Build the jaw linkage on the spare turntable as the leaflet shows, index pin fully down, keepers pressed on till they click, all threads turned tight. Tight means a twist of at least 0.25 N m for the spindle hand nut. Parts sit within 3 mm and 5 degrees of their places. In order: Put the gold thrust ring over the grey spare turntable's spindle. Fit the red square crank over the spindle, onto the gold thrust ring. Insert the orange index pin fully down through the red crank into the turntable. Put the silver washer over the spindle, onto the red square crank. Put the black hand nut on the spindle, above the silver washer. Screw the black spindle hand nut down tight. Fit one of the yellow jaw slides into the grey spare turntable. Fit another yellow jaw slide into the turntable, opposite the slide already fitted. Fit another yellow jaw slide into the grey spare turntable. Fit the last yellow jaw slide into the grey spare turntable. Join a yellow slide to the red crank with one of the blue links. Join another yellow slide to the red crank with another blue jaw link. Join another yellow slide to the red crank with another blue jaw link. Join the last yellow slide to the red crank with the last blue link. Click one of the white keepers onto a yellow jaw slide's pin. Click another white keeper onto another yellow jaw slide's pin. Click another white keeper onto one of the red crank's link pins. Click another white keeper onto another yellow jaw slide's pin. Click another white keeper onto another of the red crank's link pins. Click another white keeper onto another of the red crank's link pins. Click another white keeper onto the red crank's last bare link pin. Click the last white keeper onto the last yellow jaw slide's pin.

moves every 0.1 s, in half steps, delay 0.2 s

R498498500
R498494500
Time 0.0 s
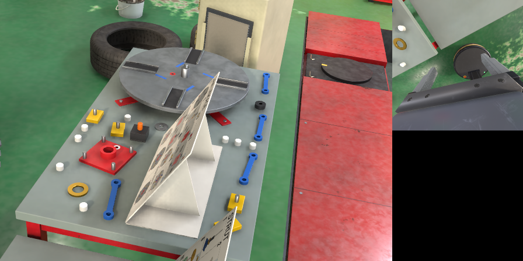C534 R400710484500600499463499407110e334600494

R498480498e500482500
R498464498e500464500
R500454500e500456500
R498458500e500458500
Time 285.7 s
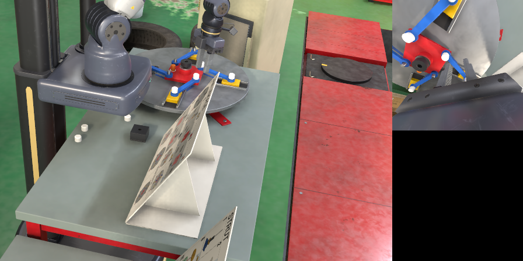C534 R527725662489599492563501422030e494595649

R497498373
R496498379
R496500392
R497500417
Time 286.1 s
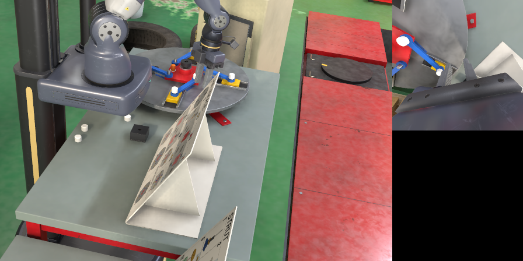C534 R526725633489599493563501422030e494592634

R497502443
R499506464
R500508482
R501504492
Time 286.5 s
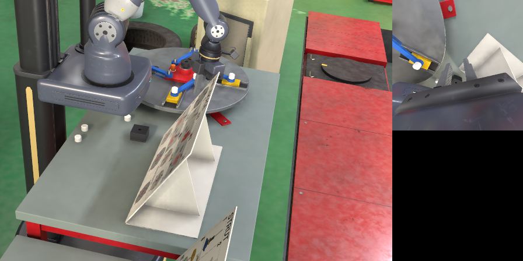C534 R526725622489599492563501422030e494592628

hold
hold
hold
hold
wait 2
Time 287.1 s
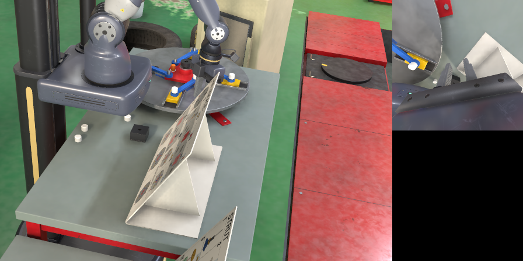C534 R526726621489599492563500422030e495592627

hold
B499501500
B494505500
R498500501 B485511499
B475518499
B468524499
B461530499
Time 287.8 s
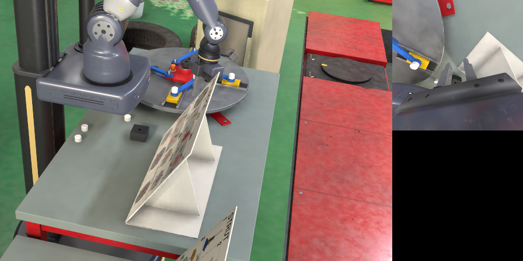C534 R523726625489599492562501422030e490592633

B456534498
B451537498
B448538498
B447540498
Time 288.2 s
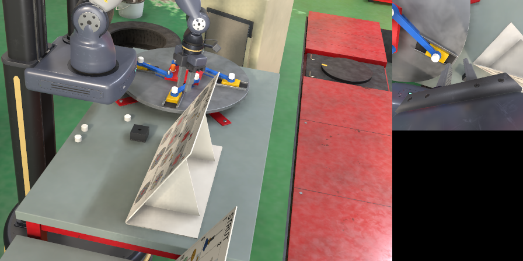C534 R508726641489599492562500422030e474592650

B447541498
B449539499
B452536499
B456533498
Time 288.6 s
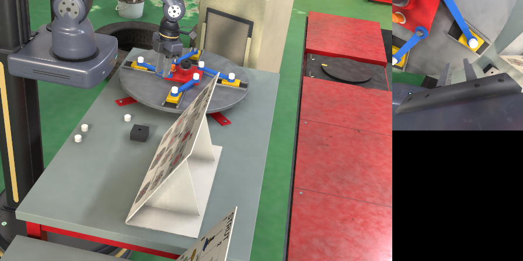C534 R488726662489599492562500421030e456593671

B463527498
R502500496 B469523499
B478517500
B487510500
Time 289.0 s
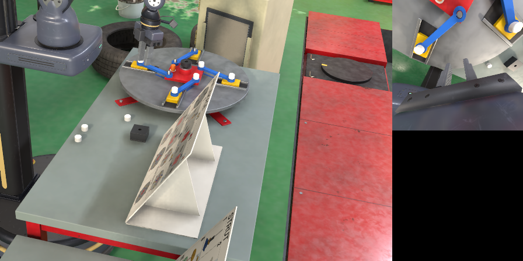C534 R473726678489599492561500421030e442593686

hold
hold
hold
hold
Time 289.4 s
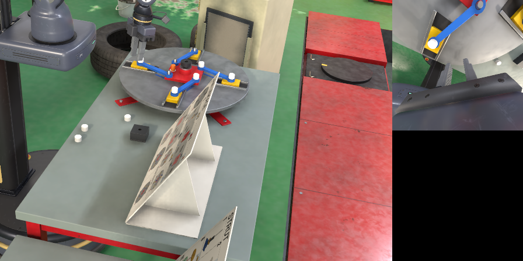C534 R469726683489599492561500421030e439592689

hold
hold
R496490493500500500505
R490484482
R478490458502500499500
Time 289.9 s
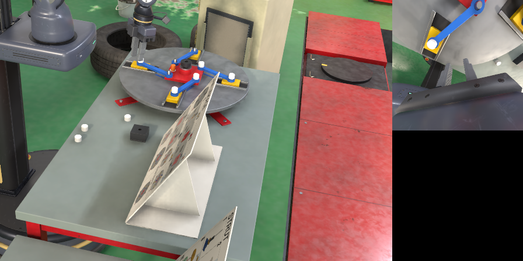C534 R470726682489599492561500421030e438592689

R466504432
R458518410502500496500
R451528400503500495500
R447534395503498495500
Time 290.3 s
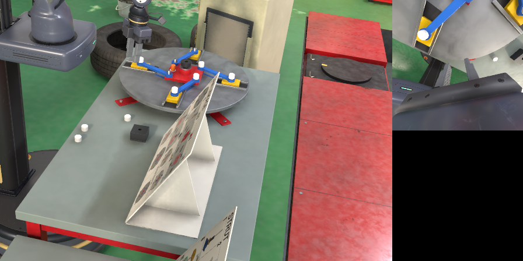C534 R463726669491599494561501421035e435591681

R446536394502498493500
R448532392502500493500
R448528392502500496500
R448522392502498496500
